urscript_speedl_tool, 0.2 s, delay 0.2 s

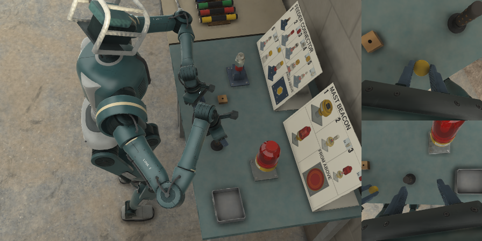R 146 1358 803, 33 94 11, 35 -1 -94, 67. L 79 1499 1021, 27 94 -20, -57 -1 -82, 33. Base. Camera 1564, -1 84 54, 100 1 0

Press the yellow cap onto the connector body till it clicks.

speedl(in_tool([0.000, 0.000, 0.000, 0.00, 0.00, 0.00]), a=5) # right
rq_move(101) # right
speedl(in_tool([0.034, -0.212, -0.101, 0.12, 0.00, -0.36]), a=5) # left
rq_move(203) # left
set_base([0.000, 0.000, 0.00])
